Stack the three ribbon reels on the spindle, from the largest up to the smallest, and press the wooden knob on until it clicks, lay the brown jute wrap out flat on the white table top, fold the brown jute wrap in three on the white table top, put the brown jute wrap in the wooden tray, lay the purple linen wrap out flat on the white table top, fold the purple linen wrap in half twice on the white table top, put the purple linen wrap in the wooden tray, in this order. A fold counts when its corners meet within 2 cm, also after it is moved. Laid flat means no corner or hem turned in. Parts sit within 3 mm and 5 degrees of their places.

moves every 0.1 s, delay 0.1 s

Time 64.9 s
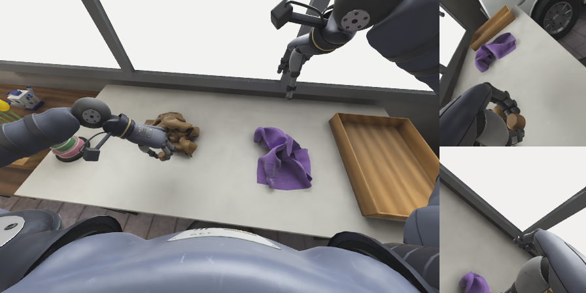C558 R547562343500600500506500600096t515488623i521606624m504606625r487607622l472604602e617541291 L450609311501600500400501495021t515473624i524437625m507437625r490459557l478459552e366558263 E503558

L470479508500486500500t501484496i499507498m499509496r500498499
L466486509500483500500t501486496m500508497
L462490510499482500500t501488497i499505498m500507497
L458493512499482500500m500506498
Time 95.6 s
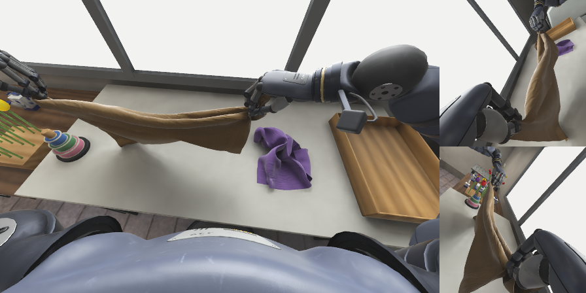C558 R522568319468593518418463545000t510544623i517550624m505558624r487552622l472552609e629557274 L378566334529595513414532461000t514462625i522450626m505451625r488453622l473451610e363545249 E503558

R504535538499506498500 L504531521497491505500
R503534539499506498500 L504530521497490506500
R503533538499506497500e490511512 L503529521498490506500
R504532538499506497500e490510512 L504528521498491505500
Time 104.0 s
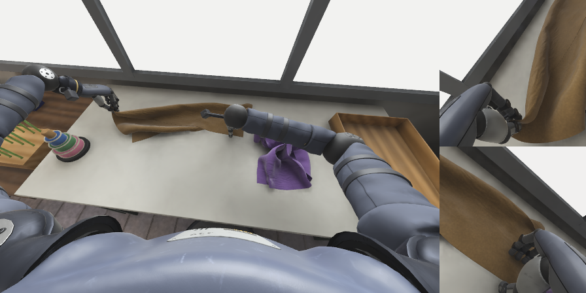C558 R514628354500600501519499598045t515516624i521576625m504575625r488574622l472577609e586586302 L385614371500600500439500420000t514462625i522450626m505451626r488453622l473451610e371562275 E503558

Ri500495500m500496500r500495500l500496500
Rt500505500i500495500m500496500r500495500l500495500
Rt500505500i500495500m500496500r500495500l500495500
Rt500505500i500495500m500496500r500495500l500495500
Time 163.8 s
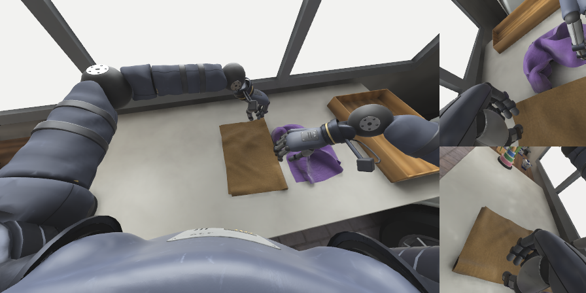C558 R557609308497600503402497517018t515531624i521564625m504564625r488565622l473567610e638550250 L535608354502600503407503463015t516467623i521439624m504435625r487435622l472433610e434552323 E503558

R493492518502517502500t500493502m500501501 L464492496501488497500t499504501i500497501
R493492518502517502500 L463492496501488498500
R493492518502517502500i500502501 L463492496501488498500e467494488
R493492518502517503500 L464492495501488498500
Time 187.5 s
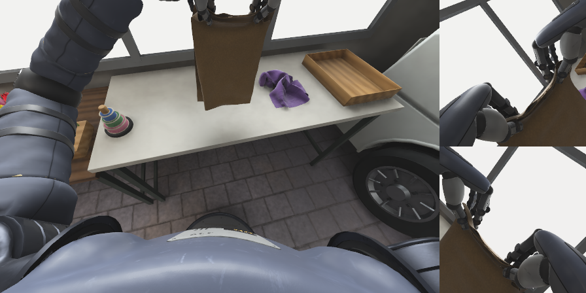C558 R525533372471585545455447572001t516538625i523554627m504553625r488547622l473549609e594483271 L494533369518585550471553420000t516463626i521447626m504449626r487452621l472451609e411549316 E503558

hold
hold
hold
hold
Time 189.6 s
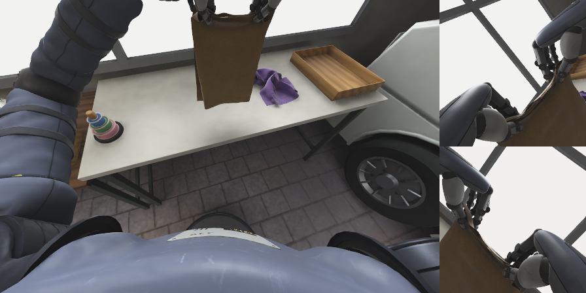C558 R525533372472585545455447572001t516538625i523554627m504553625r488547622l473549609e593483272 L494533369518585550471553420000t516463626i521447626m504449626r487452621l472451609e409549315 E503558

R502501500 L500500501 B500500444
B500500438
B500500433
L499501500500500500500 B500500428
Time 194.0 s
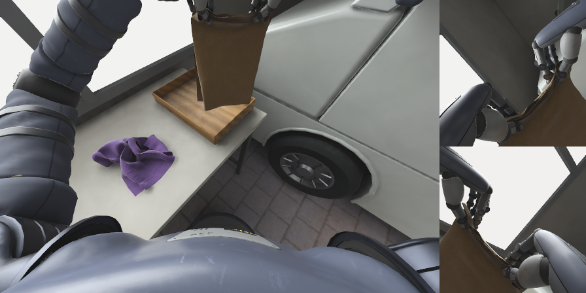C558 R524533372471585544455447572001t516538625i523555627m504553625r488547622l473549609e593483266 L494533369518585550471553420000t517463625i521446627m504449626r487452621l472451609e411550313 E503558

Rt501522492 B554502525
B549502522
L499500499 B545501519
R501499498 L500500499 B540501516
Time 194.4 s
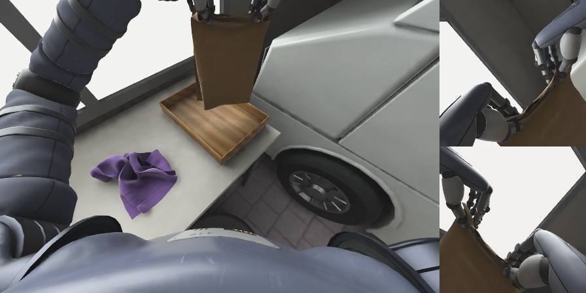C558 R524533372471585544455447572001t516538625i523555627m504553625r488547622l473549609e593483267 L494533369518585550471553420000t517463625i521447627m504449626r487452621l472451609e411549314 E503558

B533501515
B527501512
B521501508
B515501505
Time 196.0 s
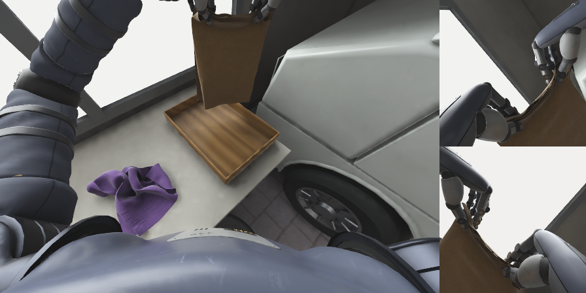C558 R525533372471585544455447572001t516538625i523555627m504553626r488547622l473549609e593483271 L494533369519585550471553421000t517463625i521447627m504449626r487452621l472451609e411550316 E503558

hold
hold
hold
hold
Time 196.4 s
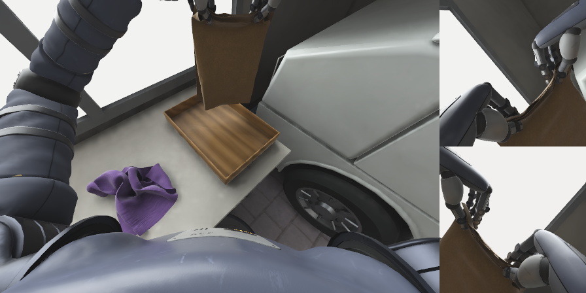C558 R525533372471585544455447572001t516538625i523555627m504553626r488547622l473549609e593483271 L494533369519585550471553421000t517463625i521447627m504449626r487452621l472451609e411549316 E503558

hold
hold
hold
hold
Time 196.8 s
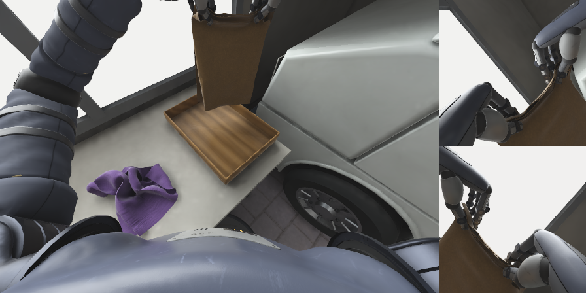C558 R525533372471585544455447572001t516538625i523555627m504553626r488547622l473549609e593483271 L494533369519585550471553421000t517463625i521447627m504449626r487452621l472451609e411549316 E503558

hold
hold
hold
hold
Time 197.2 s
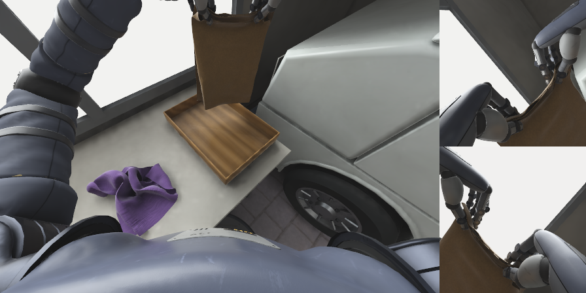C558 R525533372471585544455447572001t516538625i523555627m504553626r488547622l473549609e593483271 L494533369519585550471553421000t517463625i521447627m504449626r487452621l472451609e411549316 E503558

hold
hold
hold
R493502504501497500500e522524517 L495502500500497500500
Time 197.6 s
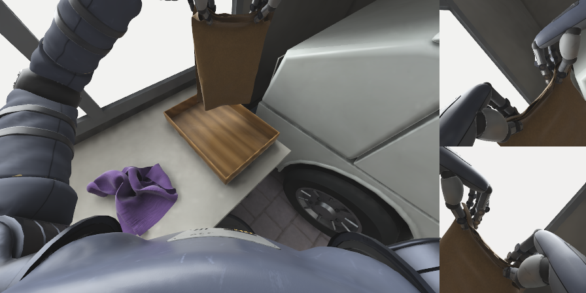C558 R525533372471585544455447572001t516538625i523555627m504553626r488547622l473549609e593483271 L494533369519585550471553421000t517463625i521447627m504449626r487452621l472451609e411549316 E503558

R488503506501494500500e532539527 L491503500501494500500
R489505508500492500500e523536526 L491505502501492500500
R482505510501488501500e515540531 L486506501501489500500
R473505513501485501500e510551539 L480506499501485500500
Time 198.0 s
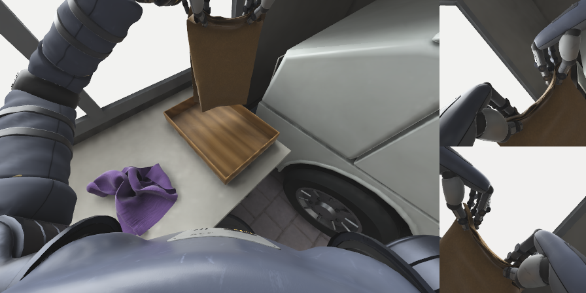C558 R519535375467585542449447567001t516538625i523554627m504553626r488547622l473549609e601494279 L490534369514584552478554419000t516463625i520447627m504449626r487452621l472451609e409550315 E503558

R471506515501484501500e502555541 L478507498501484500500
R472507516502484501500e493552538 L478507499501484500500
R473508516502484502500e485548535 L479507500501484501500
R476511521501484503500e477543532 L483510505501484501500
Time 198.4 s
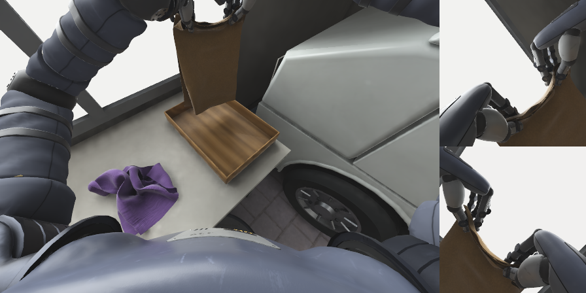C558 R507536381458584535435445552001t516538625i523554627m504553626r488547622l473549609e603516298 L480537369501583556499556417000t516463625i520447627m504449626r487452621l472451609e409550317 E503558

R475509520501484502500 L482509504501484500500
R473505513502486501500 L479506498501485500500
R478502507502489500500 L484502496501489500500
R486502506501492500500 L490502498501492501500
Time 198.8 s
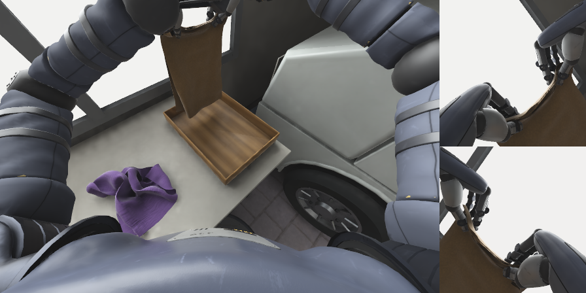C558 R495540387449582525426443536001t516538625i523555627m504553626r488547622l473549609e590532309 L471540368488582556517557420000t516463625i520447627m504449626r487452621l472451609e408550315 E503558

R495502505 L496502500
hold
hold
hold
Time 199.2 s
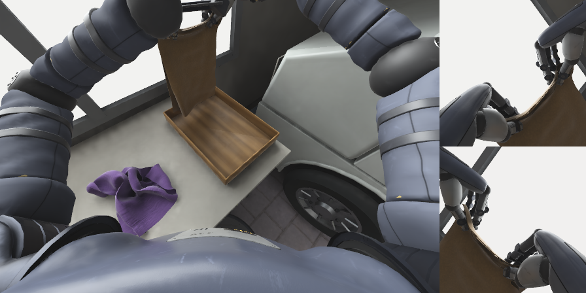C558 R492541388447582522425443532001t516538625i523555627m504553626r488547622l473549609e583535311 L469541368485582556521558421000t516463625i520447627m504449626r487452621l472451609e408550315 E503558

hold
hold
hold
hold
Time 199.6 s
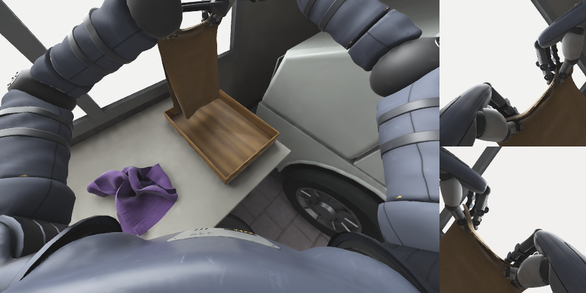C558 R492541388447582522425443532001t516538625i523555627m504553626r488547622l473549609e583535311 L469541368485582556521558421000t516463625i521447627m504449626r487452621l472451609e408550315 E503558

hold
hold
hold
hold
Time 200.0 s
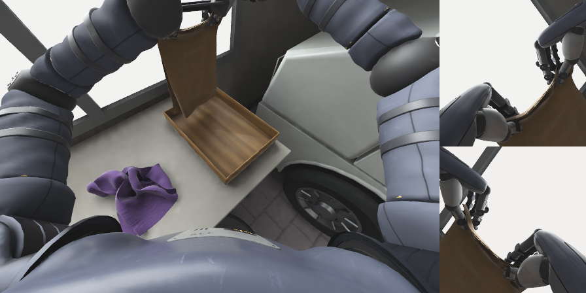C558 R492541388447582522425443532001t516538625i523555627m504553626r488547622l473549609e583535312 L469541368485582556521558421000t516463625i521447627m504449626r487452621l472451609e409550315 E503558

hold
hold
hold
hold
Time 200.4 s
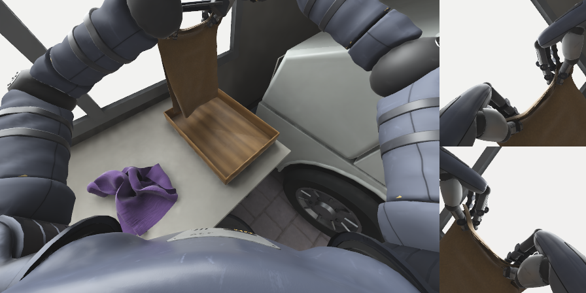C558 R492541388447582522425443532001t516538625i523555627m504553626r488547622l473549609e583535312 L469541368485582556521558421000t516463625i521447627m504449626r487452621l472451609e409550315 E503558

hold
hold
hold
hold
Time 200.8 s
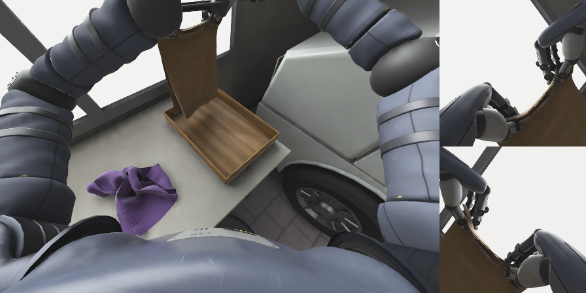C558 R492541388447582522425443532001t516538625i523555627m504553626r488547622l473549609e583535312 L469541368485582556521558421000t516463625i521447627m504449626r487452621l472451609e408550315 E503558

hold
hold
hold
hold
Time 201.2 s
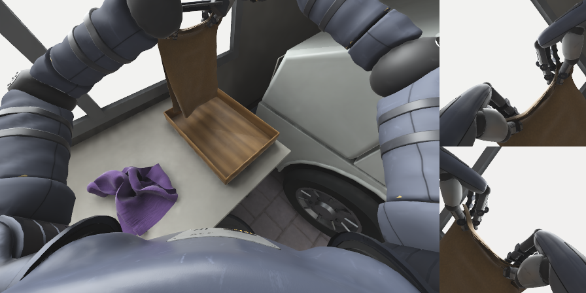C558 R492541388447582522425443532001t516538625i523555627m504553626r488547622l473549609e583535312 L469541368485582556520558421000t516463625i521447627m504449626r487452621l472451609e408550315 E503558

hold
hold
hold
hold
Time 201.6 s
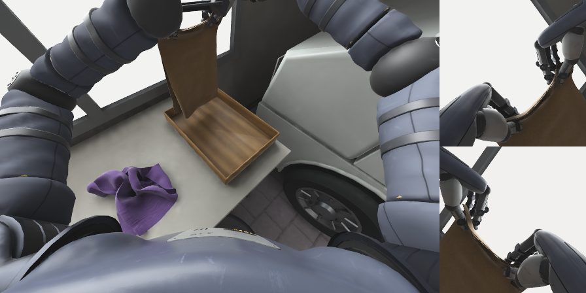C558 R492541388447582522425443532001t516538625i523555627m504553626r488547622l473549609e583535312 L469541368485582556520558421000t516463625i521447627m504449626r487452621l472451609e408550315 E503558

R494514507 L493514507499499500500
R490528512500500499500 L489528512498499499500
R500535499498500496500e504509500 L500535500495500499500
R516533481497500493500 L516534481493500498500e510513504
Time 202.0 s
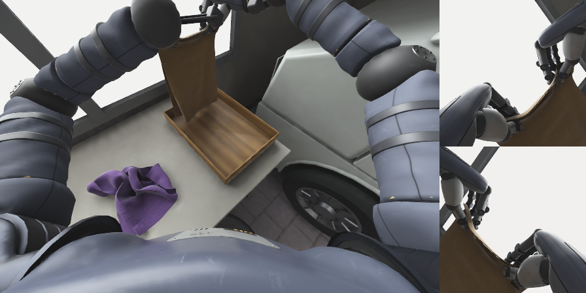C558 R490549391448583522424444533001t516538625i523555627m504553626r488547622l473549609e580539313 L467549371485583554522556420000t516463625i521447627m504449626r487452621l472451609e406554314 E503558

R530528468497500493500 L530529468493500498500e517504508
R533526464498500494500 L533526464494501499500e511476507
R528533468498500494500 L527533468494500499500
R522541472497500494500 L519540474493499498500
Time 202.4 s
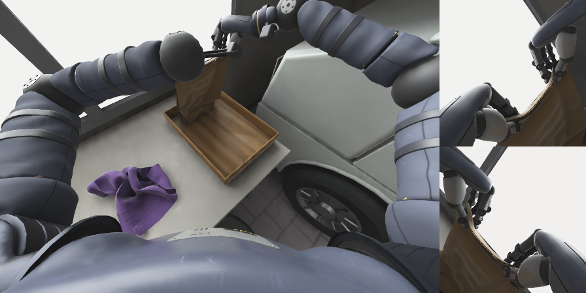C558 R501563378457588519419453535001t516538625i523555627m504553626r488547622l473549609e594539307 L478563358488588546522548415000t516463625i521447627m504449626r487452621l472451609e410554316 E503558

R520545476497500494500 L518544478493500498500
R522544477497500494500e513507493 L520544478493500499500e518487507
R523544476497500494500e520508485 L521544476493500499500e521491508
R523542474498500494500e520511485 L521542475493500499500e524503507
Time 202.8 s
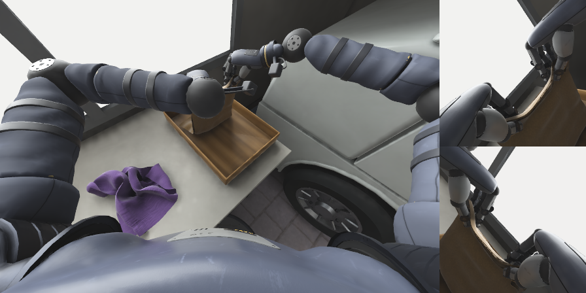C558 R511581367465592515415462536001t516538625i523555627m504553626r488547622l473549609e606541300 L488581347490592538524539411000t516463625i521447627m504449626r487452621l472451609e418547319 E503558

R522542474498500494500e519508485 L521542475493500498500e528511507
R523542474497500494500e517506485 L522543474493500498500e529507507
R524541473497500493500e516505485 L523542473492500498500e533500506
R525541473497500493500e515505485 L523540473492500498500e535495505
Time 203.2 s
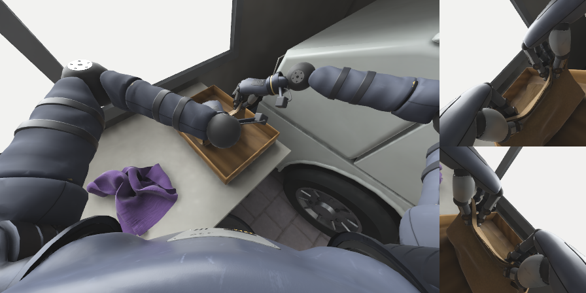C558 R520600356473596511412470538001t516538625i523555627m504553626r488547622l473549609e614546294 L498600336493595529524530408000t516463625i521447627m504449626r487452621l472451609e430550322 E503558

R524540473497500493500e514505486 L523540473492500499500e535504503
R523538474497500493500e512505487 L521539474493500499500e531516501
R519531479498500495500e510504488 L517532478494500499500
R515524484499500497500e508505490 L514525483496500499500
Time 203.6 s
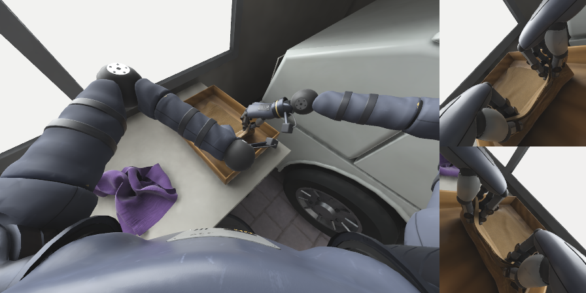C558 R530617344482598507410480539001t516538625i523555627m504553625r488547622l473549609e620548288 L507617325495598520525520405000t517463625i521447627m504449626r487452621l472451609e445552323 E503558

R513519487e507504491 L511519485
R511516488e507504491 L509516487
R507508493e504504494 L506510492
R504503498
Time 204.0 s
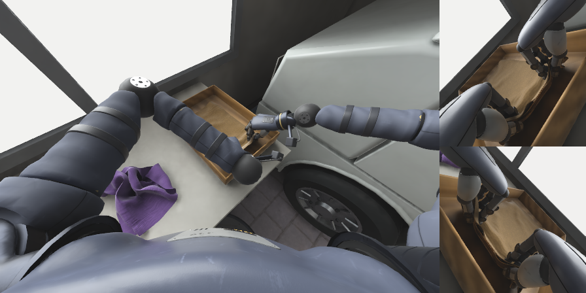C558 R535625339483598507410482539001t516538625i523555627m504553625r488547622l473549609e623550284 L512624319495598518525518405000t517463626i521447627m504448626r487453621l472451609e453559322 E503558

hold
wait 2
Ri497487495 Ll500499500
Rt500512495i498495497m500501499r499507501l498507501 Lt499488495i500505498m500499499r500493501l498494501
Rt499493499i499510500m500514501r499517501l498519502 Lt498506499i501489500m500486500r499485501l498484501
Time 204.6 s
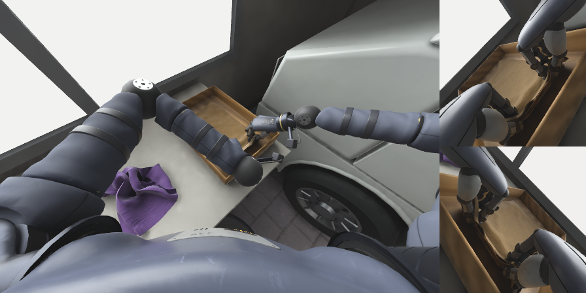C558 R535625339483598507410482539001t516538625i523555627m504553625r488547622l473549609e624552283 L513625319495598518525518405000t517463626i521447627m504448626r487453621l472451609e454560322 E503558

Rt499480499i499514498m500519500r499526500l500526500 Lt498519499i500480500m500482500r499475502l500473500
Rt499476500i499520499m501516500r500520500 Lt498522500i500478499m500479500r500477500
Rt500483500m500512500r501510499l501509499
Rt500493500i500508500r501507499l501506499 Lt500506500i500494499l501494499
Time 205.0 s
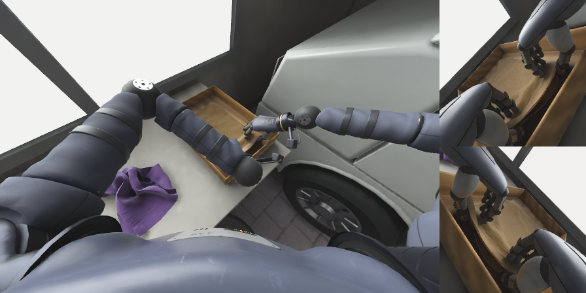C558 R536626339484598507410482539031t515524625i521569626m504570625r487570622l472573610e624552283 L512626318495598517525518405031t515477625i521429627m504431625r486430622l471427610e453560322 E503558

Rt500499500m500504500
hold
Rr500501500
hold
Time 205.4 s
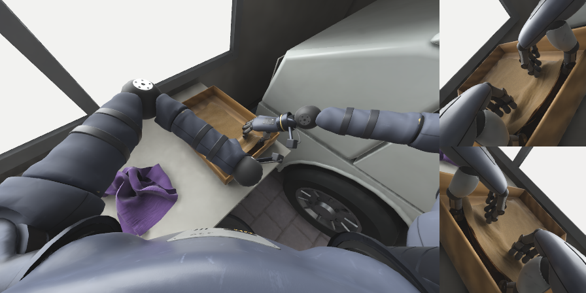C558 R535626339484598507410482539045t515517625i521577626m504576625r488577622l473579609e624552283 L512626318495598517525518405044t515483625i521423626m504424625r487424621l472421609e453560322 E503558

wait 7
R500497500 L500497500
R500483500 L500483500
R500468500 L499468500e498477503
R500457500 L498457501e496469503
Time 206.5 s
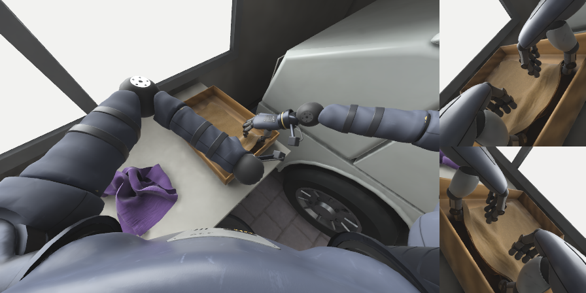C558 R536620339484598507410482539045t515517625i521577626m504576625r488577622l473579609e624550282 L512620318495598517525518405044t515483625i521423626m504424625r487424621l472421609e453559322 E503558

R501453500 L495453502500501500500e489471503
R505459501501505501500 L484460509501506500500e472472501
R510470503502511502500 L473470516503511500500e454471499
R513477504503515503500e509486481 L464477520504514499500e437473494
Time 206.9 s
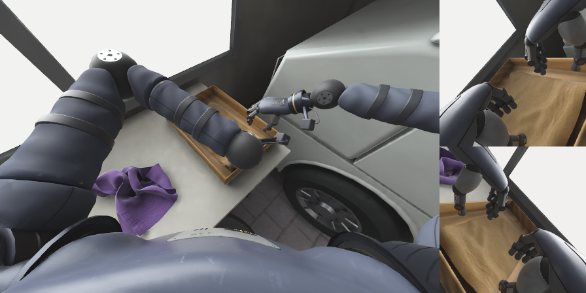C558 R537602339483598509412481544045t515517625i521577626m504576625r488577622l473579609e627542278 L507602322496598519519519404044t515483625i521423626m504424625r487424621l472421609e446545323 E503558

R515481504503516503500 L460481522504516499500e426478486
R515483504503516503500 L458483523505516499500e423481476
R515484504503516503500 L458483523505516499500
R515483504503517503500 L458483523505516500500
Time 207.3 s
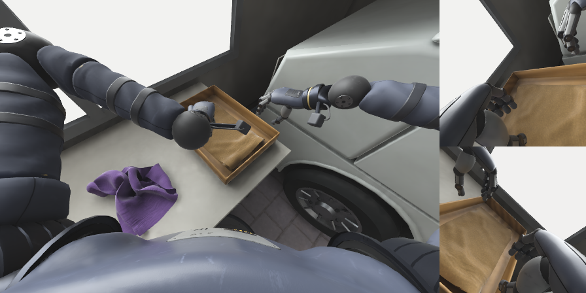C558 R544593341482597518426474562045t515517625i521577626m504576625r488577622l473579609e631537270 L490593332503597525496526403044t515483625i521423626m504424625r487424621l472421609e416534317 E503558

R515483504503517503500 L458483524505516500500
R515483505503516503500 L458483524504516499500e434503441
R515483505503516503500 L458483524504516499500e445505439
R515484504503516503500 L459484523504516499500e457508442
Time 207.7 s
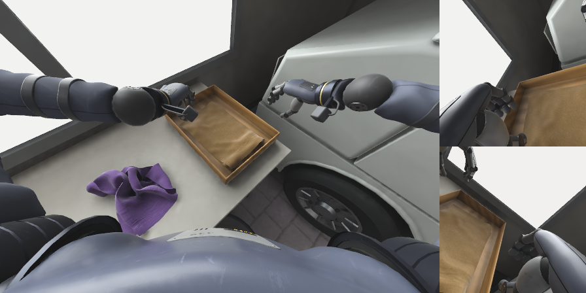C558 R551585344483595527445468577045t515517625i521577626m504576625r488577622l473579609e634538262 L472586342511595530473532409044t515483625i521423626m504424625r487424621l472421609e384534295 E503558

R514486504503515503500 L462486521504515499500
R510489503502511502500 L471488516504511499500
R507492503501507502500 L482492511503507500500
R504496502501504501500 L492496506501504500500
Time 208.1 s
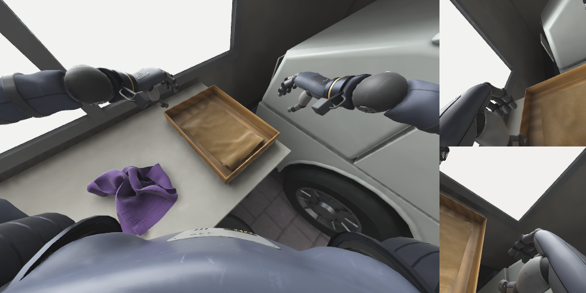C558 R556580346485593534462463585045t515517625i521577626m504576625r488577622l473579609e636540259 L458580351518593533457537418044t515483625i521423626m504424625r487424621l472421609e370538274 E503558

L498499502
hold
hold
R485504501498498499500t500496500i500503500m500504500r500504500l500504500 L499503502502501499500t500494500i500505500m500504500r500504500l500504500
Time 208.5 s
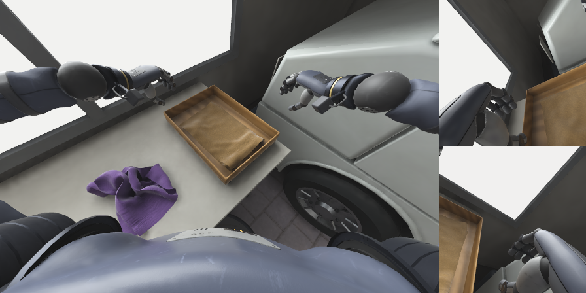C558 R557579346485593535465462586045t515517625i521577626m504576625r488577622l473579609e636540258 L457579352519593533455538419044t515483625i521423626m504424625r487424621l472421609e369538272 E503558

R470508502496497498500t500495500i500504500m500505500r500505500l500505500 L499507505503502498500t500488500i500512500m500512500r500512500l500512500
R459511504494496497500i500504500e481488542 L497511508503503498500t500494499i500503500m500502500r500506500l500506500
R453513505494496496500e474486548 L497512510504505497500t500497500i500503500m500502500r500502500
R451513505494495496500e467489550 L497512511505505496500t500499500i500502500m500501500r500503500l500503500
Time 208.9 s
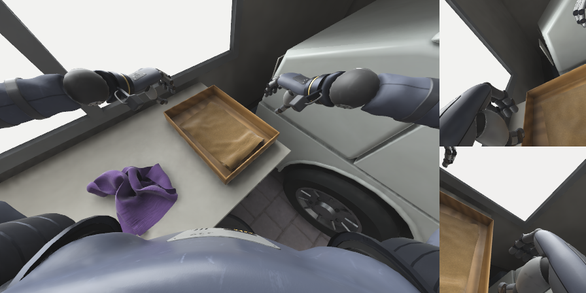C558 R543583347487595528459469586053t515513625i521581626m504581626r488581622l473584609e631537270 L456583354522591536453542423029t515474624i521431626m504430625r487432621l472429609e369540272 E503558

R450514504493495496500e464491548 L497513511505505496500t500493499i500507499m500505499
R451514504493495497500e461493544 L497514511506505496500t500497500i500504500m500503500r500503500l500503500
R500500502500500500500 L499500501499499500500t500496499i500502499r500502500l501502500 B500500501
Lt501492498i500504499m500502500
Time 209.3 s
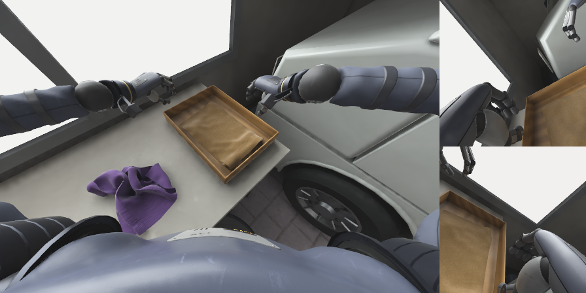C558 R531586348489597522455475586054t515512625i521581626m504581626r488582622l473584609e621533285 L455588359529587540450550429021t515471624i521435625m504433625r487434622l472432609e368543272 E503558

Lt501485496i500508498m500504499l500501500 B500500500
R500501502 L500502501t501486496i500508498m500504498
Lt501490497i500506499m500504499
Lt499512504i500494502m500499501
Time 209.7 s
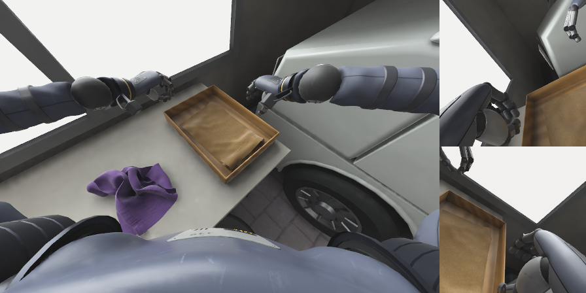C558 R532586348489597522455475586054t515512625i521581626m504581626r488582622l473584609e621533285 L455586357527588539451547427002t516457620i521443623m504437624r487436622l472433609e368542272 E503558

Lt499515504 E488495
E465484
E433469
E401454
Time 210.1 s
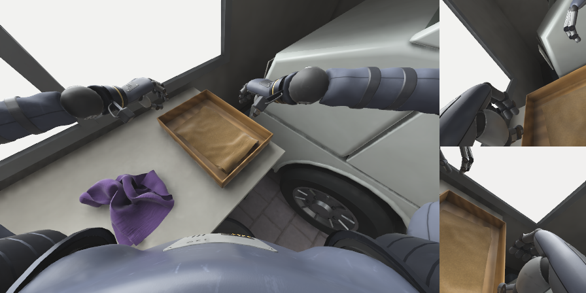C556 R522587350488597521448475582054t515512625i521581626m504581626r488582622l473584609e616534294 L445586352524588541457547423019t515470624i521436625m504436625r487436622l472433609e365543260 E499556

E375442
E359434
E354432
E360435
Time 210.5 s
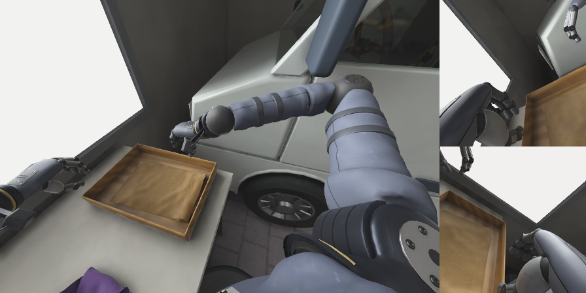C541 R458592340479597512413475544054t515512625i521581626m504581626r488582622l473584609e568539341 L391591303500588547503547412020t515471624i521436625m504436625r487436622l472433609e370548183 E468541

E377443
E404455
E439471
hold
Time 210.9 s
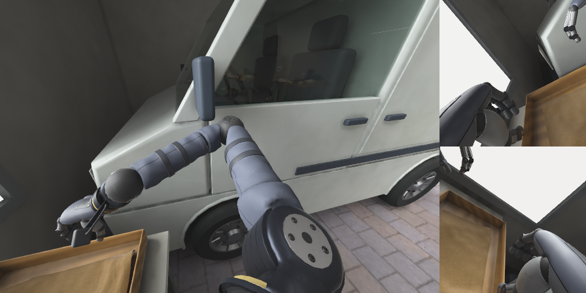C528 R409597302475597500403475495054t515512625i521581626m504581626r488582622l473584609e504545357 L369597237476588541546547425020t515471624i521436625m504436625r487436622l472433609e410553122 E438528

hold
hold
hold
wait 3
Re501508502
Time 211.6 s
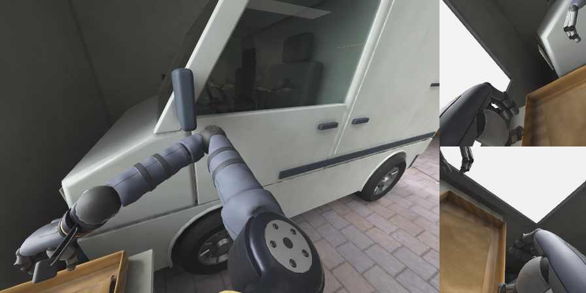C526 R403598296475597498404475488054t515512625i521581626m504581626r488582622l473584609e495545357 L368598228474588539551547428020t515471624i521436625m504436625r487436622l472433609e417554116 E434526

Re500522503
Re500528503
R499501502
hold
